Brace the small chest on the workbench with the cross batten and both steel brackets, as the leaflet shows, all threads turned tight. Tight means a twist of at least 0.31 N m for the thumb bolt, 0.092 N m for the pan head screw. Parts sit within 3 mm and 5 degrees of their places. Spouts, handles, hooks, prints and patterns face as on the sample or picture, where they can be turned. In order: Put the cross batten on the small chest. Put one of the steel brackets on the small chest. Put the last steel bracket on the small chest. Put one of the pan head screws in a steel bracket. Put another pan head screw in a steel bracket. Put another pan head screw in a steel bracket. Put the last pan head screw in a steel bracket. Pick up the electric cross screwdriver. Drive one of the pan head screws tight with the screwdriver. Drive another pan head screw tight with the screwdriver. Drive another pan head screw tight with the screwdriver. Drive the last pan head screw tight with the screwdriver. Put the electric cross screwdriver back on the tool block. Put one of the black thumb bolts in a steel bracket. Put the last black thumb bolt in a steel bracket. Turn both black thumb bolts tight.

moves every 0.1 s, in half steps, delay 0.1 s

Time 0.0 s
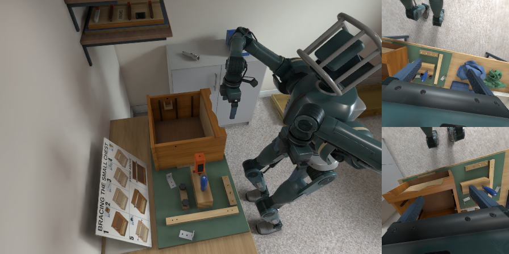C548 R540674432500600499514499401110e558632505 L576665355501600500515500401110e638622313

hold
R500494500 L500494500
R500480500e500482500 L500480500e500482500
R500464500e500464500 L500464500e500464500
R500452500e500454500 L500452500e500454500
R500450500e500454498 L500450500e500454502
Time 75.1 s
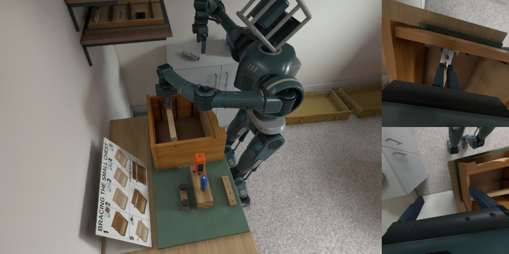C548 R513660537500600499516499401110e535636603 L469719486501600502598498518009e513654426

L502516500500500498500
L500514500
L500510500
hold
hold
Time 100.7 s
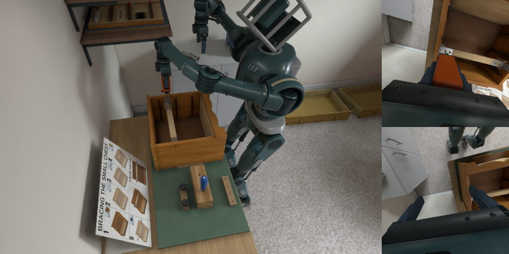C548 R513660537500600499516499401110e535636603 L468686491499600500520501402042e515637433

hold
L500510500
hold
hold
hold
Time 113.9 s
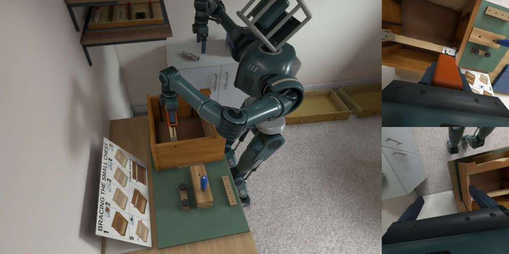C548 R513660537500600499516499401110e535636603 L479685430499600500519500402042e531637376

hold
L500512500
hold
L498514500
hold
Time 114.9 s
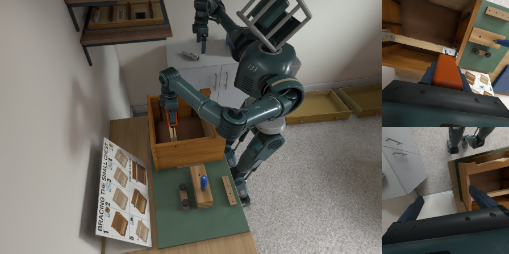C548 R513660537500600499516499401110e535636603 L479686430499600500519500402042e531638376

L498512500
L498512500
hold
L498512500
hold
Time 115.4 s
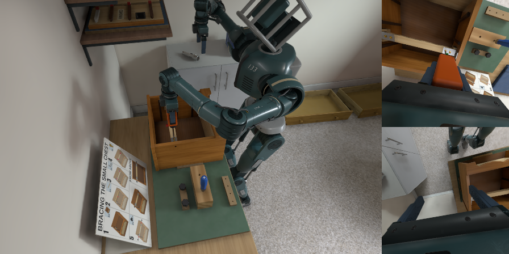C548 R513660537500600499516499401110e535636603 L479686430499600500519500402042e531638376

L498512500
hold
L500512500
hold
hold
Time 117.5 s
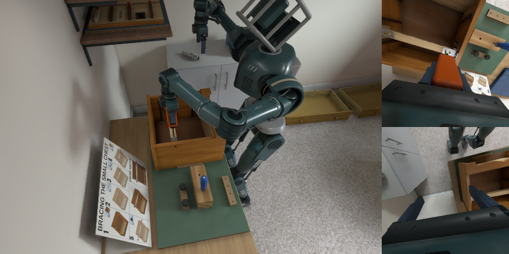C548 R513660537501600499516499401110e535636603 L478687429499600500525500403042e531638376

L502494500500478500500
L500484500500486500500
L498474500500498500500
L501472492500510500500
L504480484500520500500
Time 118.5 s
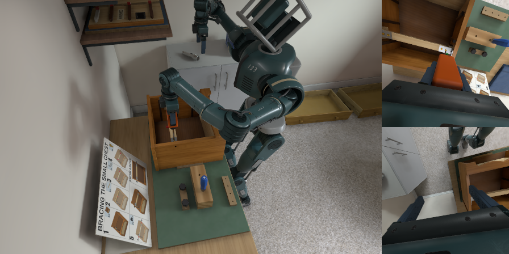C548 R513660537500600499516499401110e535636603 L479684425499600500520501402042e534638373

L500512500
hold
L498512500
L498512500
hold
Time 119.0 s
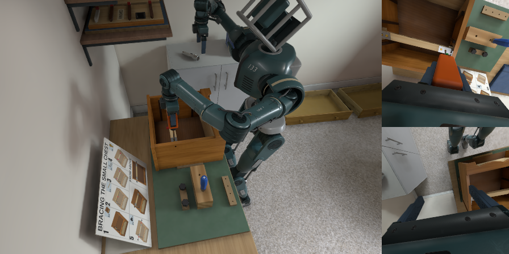C548 R513660537500600499516499401110e535636603 L479685425499600500520501402042e534638373

hold
L500512500
hold
L498512500
L498512500
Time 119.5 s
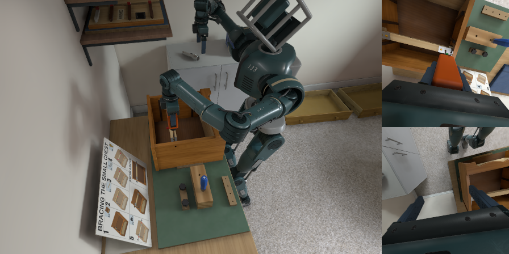C548 R513660537500600499516499401110e535636603 L479685425499600500520500402042e534639373

hold
hold
L500512500
hold
hold
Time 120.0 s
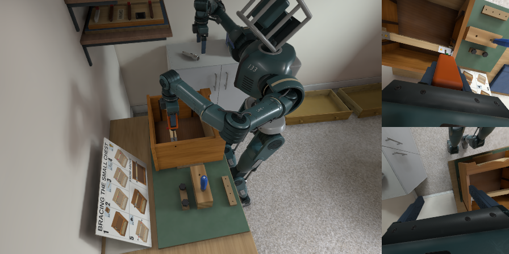C548 R513660537500600499516499401110e535636603 L479686425499600500520500402042e534639373

L498512500
hold
hold
hold
hold
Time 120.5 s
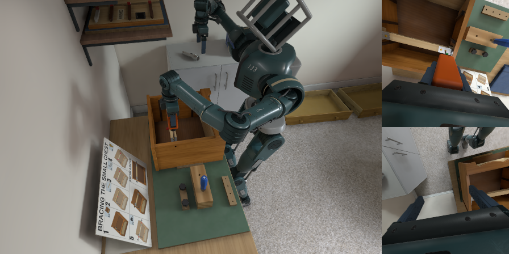C548 R513660537500600499516499401110e535636603 L479686425499600500520500402042e534639373

L500512500
hold
hold
hold
hold
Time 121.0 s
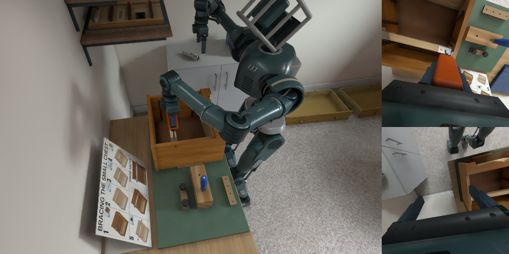C548 R513660537500600499516499401110e535636603 L479686425499600500520500402042e534639373

L498512500
hold
hold
hold
hold
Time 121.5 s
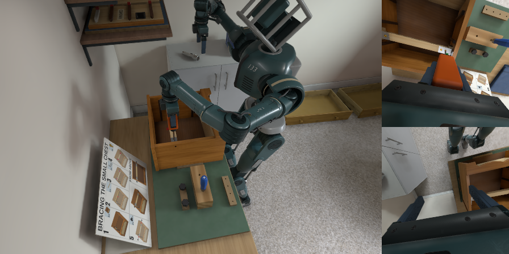C548 R513660537500600499516499401110e535636603 L479687425499600500520500402042e534639373

L500512500
hold
hold
hold
hold
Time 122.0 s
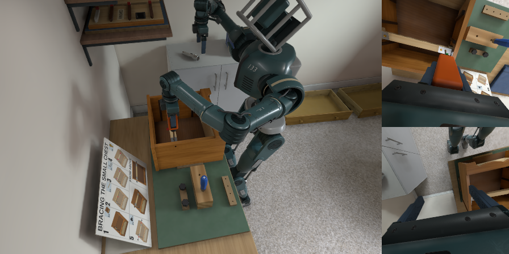C548 R513660537500600499516499401110e535636603 L479687425499600500520500402042e534639373

hold
hold
hold
hold
hold
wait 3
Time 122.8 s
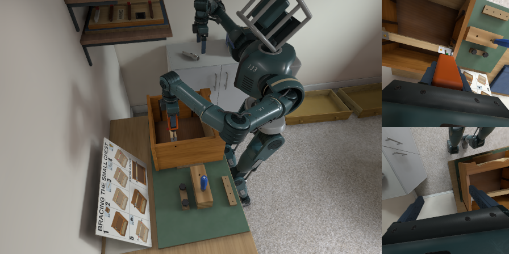C548 R513660537500600499516499401110e535636603 L479687425499600500520500402042e534639373

hold
hold
hold
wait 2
L500504500500502500500
L500500500500500500500
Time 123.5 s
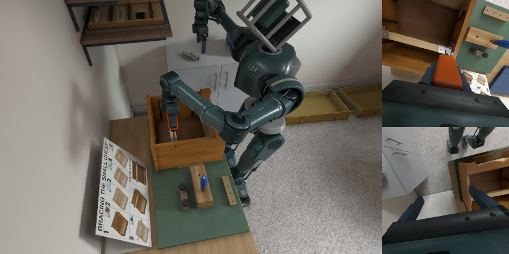C548 R513660537500600499516499401110e535636603 L479687425499600500521501402042e534639373

L500498500500496500500
L500496500500490500500
L500496500500482500500
L500496500500478500500
L500496500500480500500
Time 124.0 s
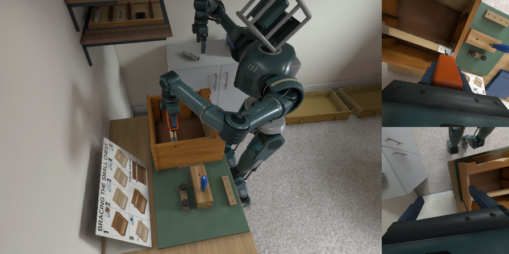C548 R513660537501600499516499401110e535636603 L479687424499600500531501405042e534639373

L500496500500486500500
L502486500
L502472500e504480502
L502450500500502500500
L506436497500504500500
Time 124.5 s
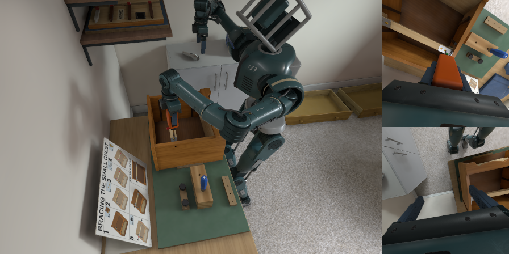C548 R513660537500600499516499401110e535636603 L480683424500600500538500408042e534637373

L518430482500508502500
L531438466500510502500
L547466446500510500500
L559502433500510498500
L564534427
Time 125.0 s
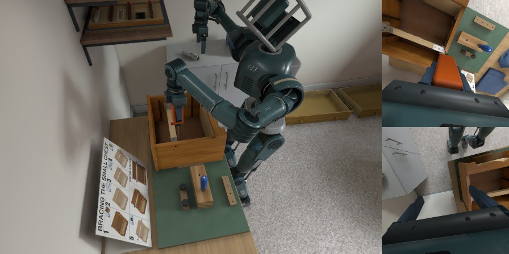C548 R513660537501600499516499401110e535636603 L487670416499600500531501405042e540632369

L563552429500504500500
L561564435
L558572441500502498500e574538455
L551578446500504498500e573532463
L545580451500508500500
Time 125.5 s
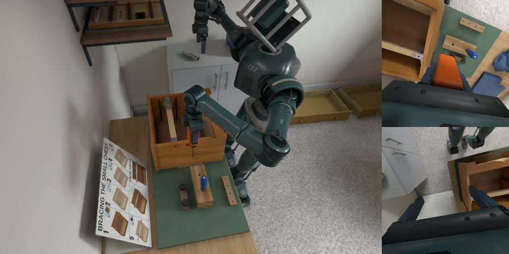C548 R513660537501600499516499401110e535636603 L503686399499600501528501404042e560642353

L533576466498512500500
L519566480498514498500
L507548493500510500500
L502532498
L500516500
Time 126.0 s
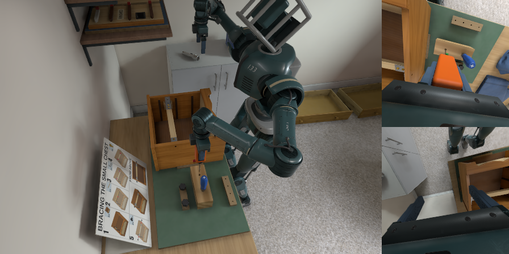C548 R513660537501600499516499401110e535636603 L509704392499600501519501402042e571649348

L500506500
hold
L500498500
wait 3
L500506502
L500516502
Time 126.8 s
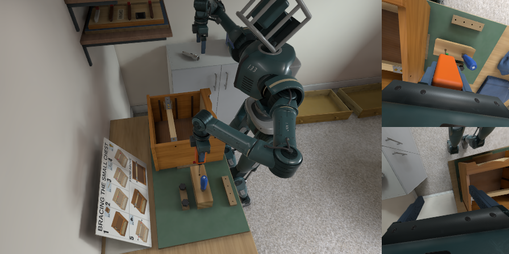C548 R513660537500600499516499401110e535636603 L509706392499600501519501402042e571650348

L500522500
L500524500
L502536500
L500546500
L500552500
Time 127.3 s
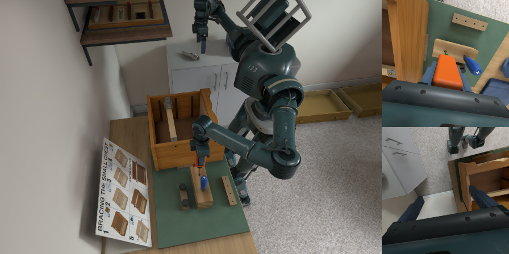C548 R513660537500600499516499401110e535636603 L510714392499600501519501402042e571652348

L500550500500502500500
L500540500
L500526500
L500512502
L502504502
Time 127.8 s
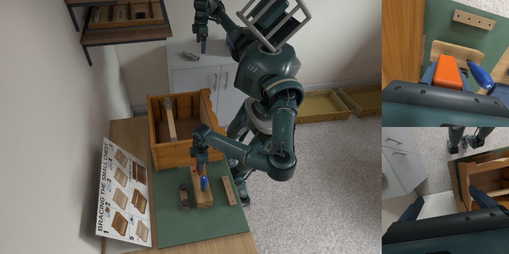C548 R513660537500600499516499401110e535636603 L510725392499600501518501402042e570656349

L500500500
hold
hold
L500500500500500500518
hold
hold
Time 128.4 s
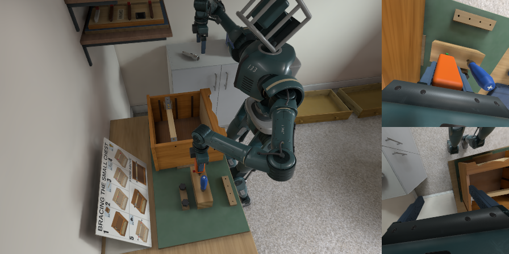C548 R513660537500600499516499401110e535636603 L509725392499600501518501402049e570656349

hold
hold
hold
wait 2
L500490500
L502476500
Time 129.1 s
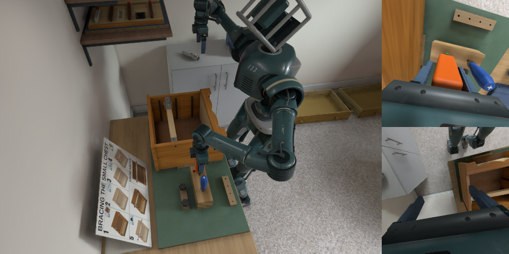C548 R513660537500600499516499401110e535636603 L509725392499600501518501402060e570656349

L502462500
L502454500e504482501
L500450500e500480502
L500450500
L498446498500498498500
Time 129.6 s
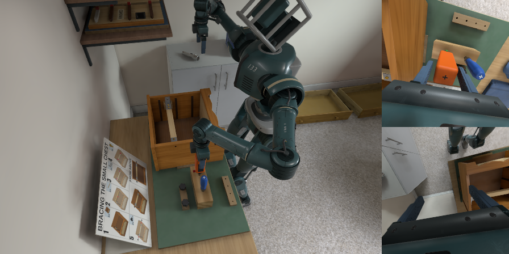C548 R513660537500600499516499401110e535636603 L510715392499600501518501402060e571653348

L493442489500494500500
L482454469500482500500
L470474450500472500500
L459498428500462498500
L452520415500458500500
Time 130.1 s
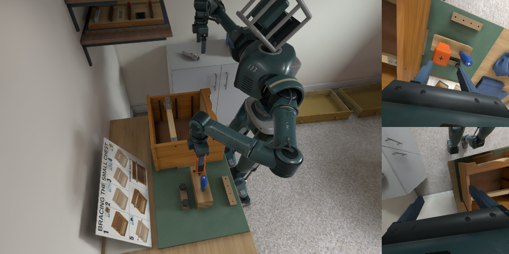C548 R513660537500600499516499401110e535636603 L506703386499600501529501404060e571650348

L455538412500458500500
L458552416500458500500
L468572431500452500500e485514504
L476592449500446500500e483518504
L484604466498440500500e483522506
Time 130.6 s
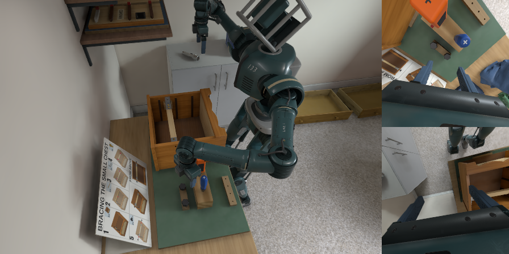C548 R513660537500600499516499401110e535636603 L495714365500600501564501423060e568653349

L490606481498440500500
L495592491498448500500
L499576496500460502500
L500554498500476502500
L502536500500490500500
